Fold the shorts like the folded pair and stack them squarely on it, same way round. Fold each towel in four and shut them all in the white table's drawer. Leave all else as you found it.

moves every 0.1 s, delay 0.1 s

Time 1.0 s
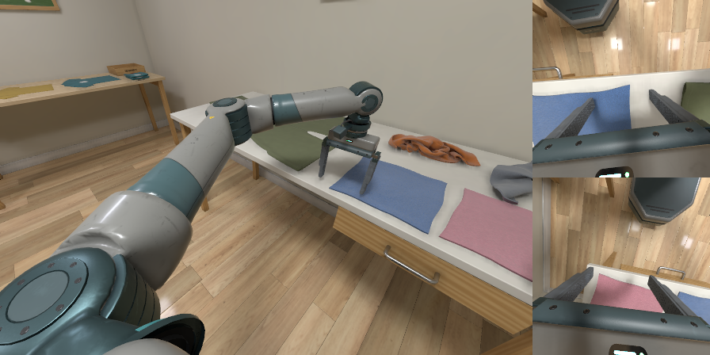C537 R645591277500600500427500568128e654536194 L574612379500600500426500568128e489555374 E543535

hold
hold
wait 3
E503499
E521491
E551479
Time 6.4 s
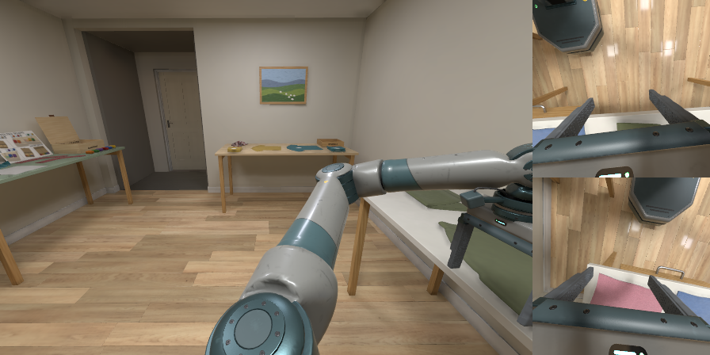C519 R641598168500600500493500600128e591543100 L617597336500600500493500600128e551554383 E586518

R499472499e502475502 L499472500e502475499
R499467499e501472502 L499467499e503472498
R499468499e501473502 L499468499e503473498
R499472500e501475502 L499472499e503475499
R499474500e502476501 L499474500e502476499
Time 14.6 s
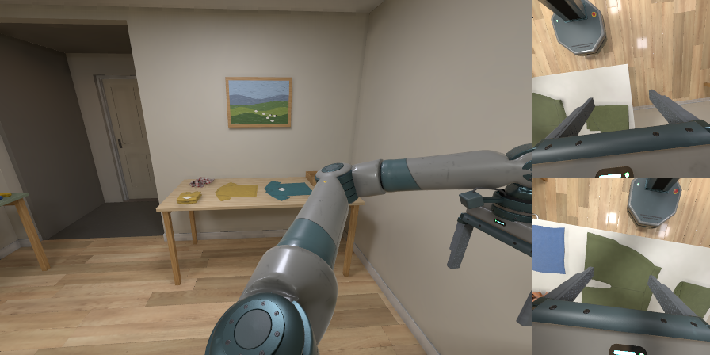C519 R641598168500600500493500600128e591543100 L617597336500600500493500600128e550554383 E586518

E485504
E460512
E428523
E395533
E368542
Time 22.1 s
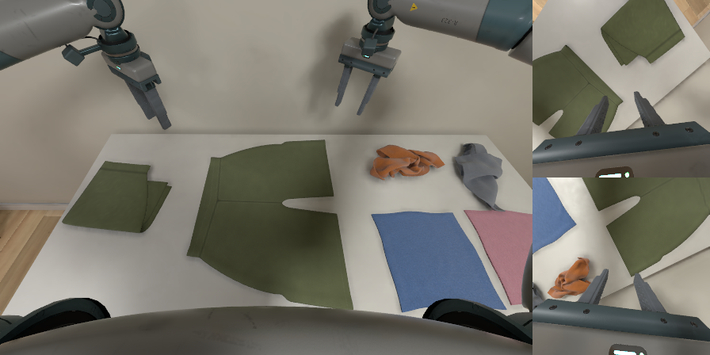C556 R566610385500600499424500565060e623541322 L429607365500600499424500565060e368549308 E500555

R494531518501521500500 L522531512501522500500
R495532517501522500500 L522532511500522500500
R496533516501521500500 L521533510500522500500
R496533515501521500500 L520534510501522500500
R496534513501521500500 L518535509501521500500e516516513
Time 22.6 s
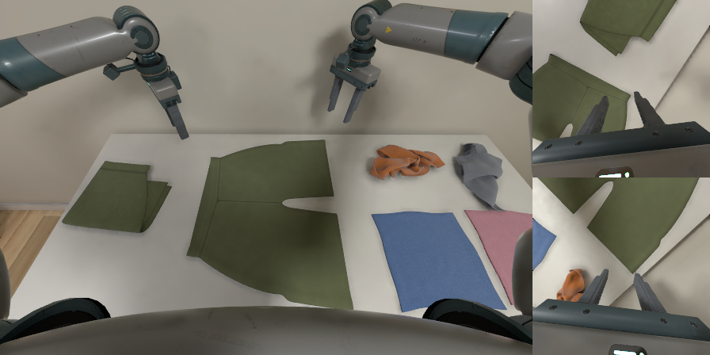C556 R564624392500600499447501585060e616547326 L438621370500600499448501585060e375556314 E500555

R495534512501522500500e483518510 L517535509501521500500
R496535511500522500500e483519509 L516536508500521500500
R496534511500522500500 L515536507500522500500
R497536509500521500500 L514537506501522499500
R497536509501521500500 L512538506501522500500
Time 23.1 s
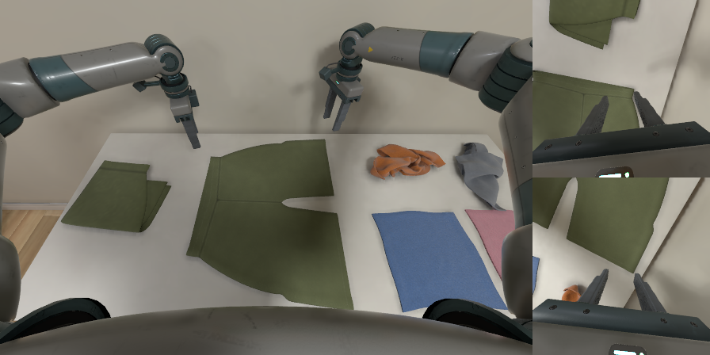C556 R562637398500600499475501597060e610554330 L445635374500600499476501597060e381562319 E500555

R497536507501519500500 L512538505501520500500
R498535507501517500500 L511539505500517500500
R498536506501512500500 L510539504500511500500
R498536506 L509539504
R498537505 L507539503501502500500
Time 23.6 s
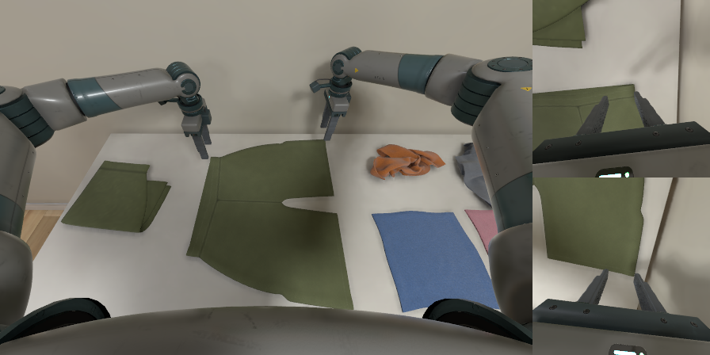C556 R561653401500600500499500600060e605563332 L450652376500600499501501600060e387571322 E500555

R498535503 L506537503
R499524502 L504527501
R500512500
hold
R500500498
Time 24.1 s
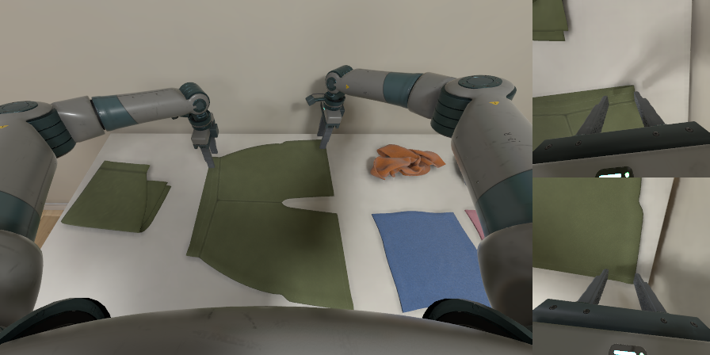C556 R560664403500600500500500600060e602569332 L452664377500600500502500600060e389577322 E500555

hold
hold
R500499499
hold
R500497498
hold
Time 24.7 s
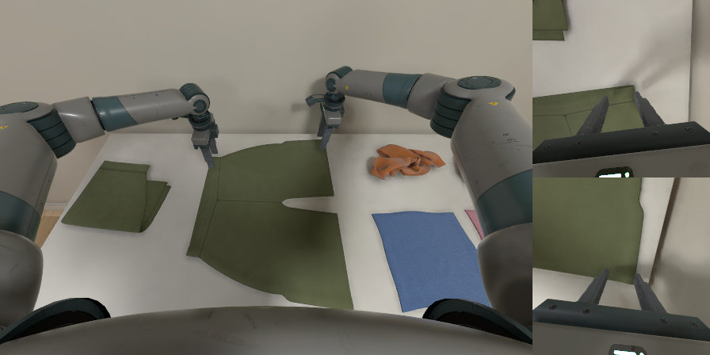C556 R560664403500600500500500600060e602569332 L452664377500600500502500600060e389577322 E500555

hold
hold
hold
R501509499 L501509499e506503502
R501518499 L502516499
R501518499 L502517499
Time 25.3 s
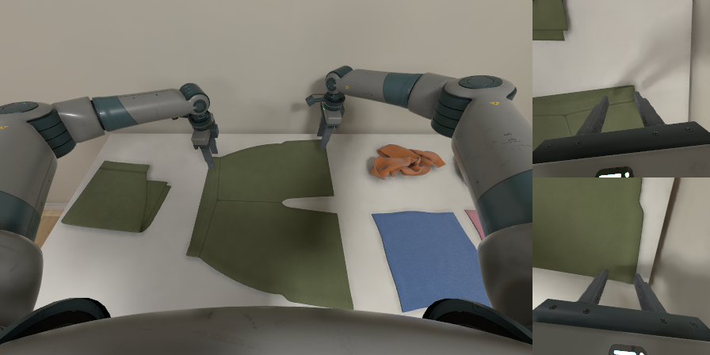C556 R560665403500600500500500600060e601571332 L452665378500600500502500600060e390578322 E500555

hold
hold
hold
R500499498
hold
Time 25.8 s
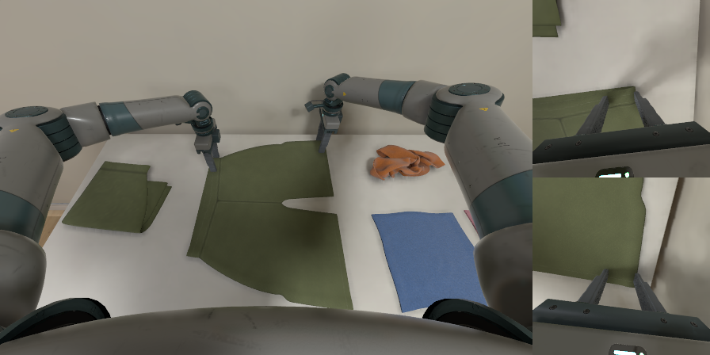C556 R560670403500600500500500600060e600573332 L452669378500600500502500600060e391579322 E500555

R500500499 L500500499
R500501499 L500501499
R500502499 L501502499
R500503498 L501503499
R500503498 L501503499
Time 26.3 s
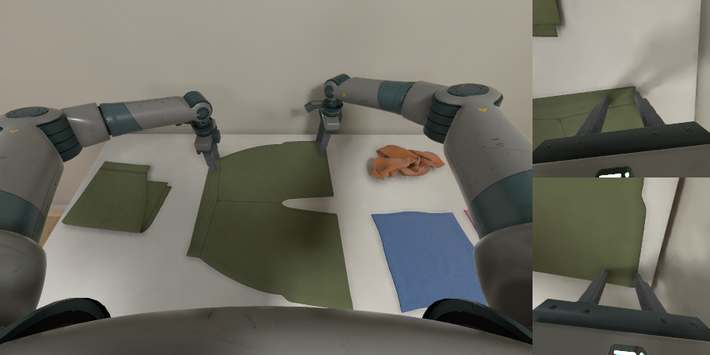C556 R560671403500600500500500600060e600573332 L452670378500600500502500600060e391580322 E500555

R501503499 L500503499
R501503499 L500503499
R500503499 L500504499
L500504499
hold
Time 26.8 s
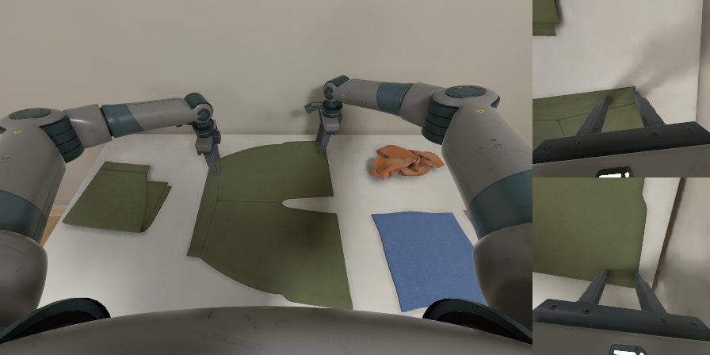C556 R561671403500600500500500600060e599574333 L452671378500600500502500600060e392581323 E500555

hold
R500503499500500500490 L500503499500500500490
R500503499500500500490 L500503499500500500490
R500502499500500500490 L500502499501500500490
R501502499500500500490 L500502499501500500490
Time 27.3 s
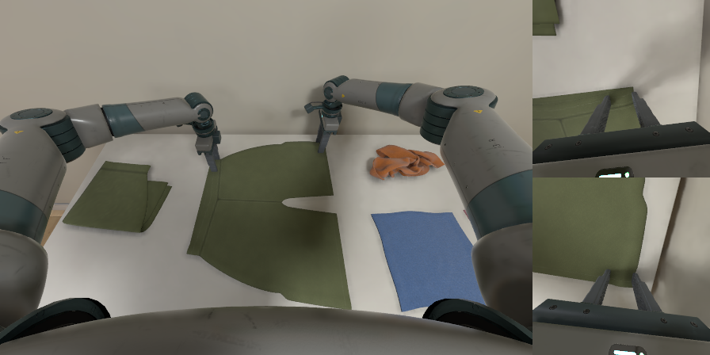C556 R560671403500600500500500600050e599574333 L452671378500600499502501600049e392581323 E500555

R501502499501500500490 L500502499501500500490
R501502499501500500490 L499502500500500500490
R501502499501499500490 L499502500500500500490
R501501500500499499490 L499502500500500500490
R501502500500500499490 L499502499501500500490
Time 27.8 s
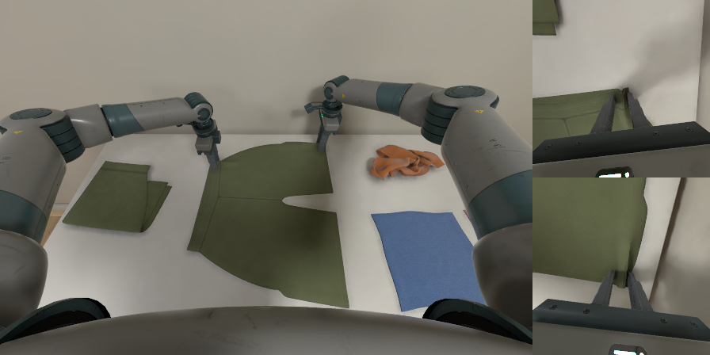C556 R560671403500600500500500600022e599574333 L452671378500600499502501600022e392581323 E500555

R501502500500500499490 L499502499501500500490
R501501499501500500490 L499503499501500500490
R501501499501500500493 L499503499500500500494
R501502499501500500493 L499502499500500501495
R501502499500500500495
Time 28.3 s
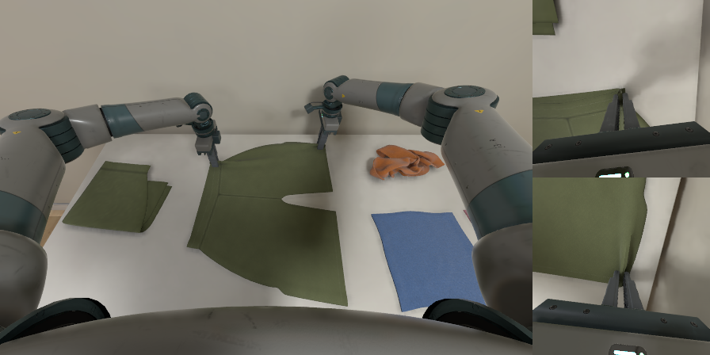C556 R560671403500600500500500600011e599574333 L452671378501600500502500600009e391581323 E500555

R501502499500500500495
R501502499500500500495 L499503498
hold
hold
hold
R501501499
hold
hold
R501502499
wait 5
R500491491 L499497495
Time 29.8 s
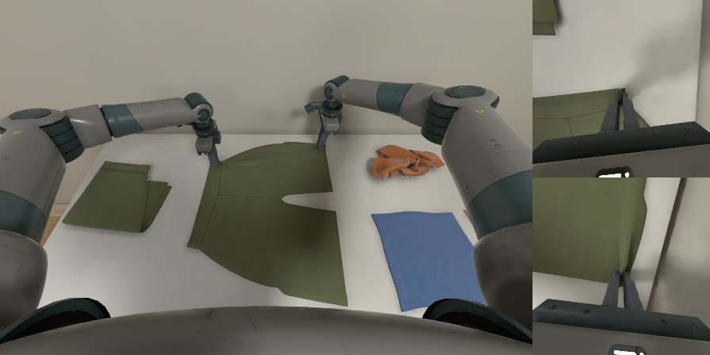C556 R560671403500600500500500600010e600574333 L452671378500600500502500600009e391581323 E500555

R500480484 L498491491
R499470476 L498486487500501500500
R499466472 L499481485
R499465471 L499481484
R499467471499501500500 L499482484
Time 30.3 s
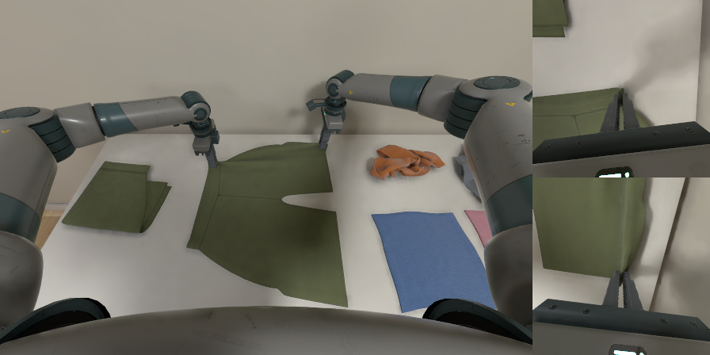C556 R560661394500600501500499600009e610566329 L452666374500600501502499600009e387578321 E500555

R498468472 L499484484499500500500
R498470471 L499484484
R498469470 L499484484
R499469469 L499483484
R499469469 L499483484500501500500
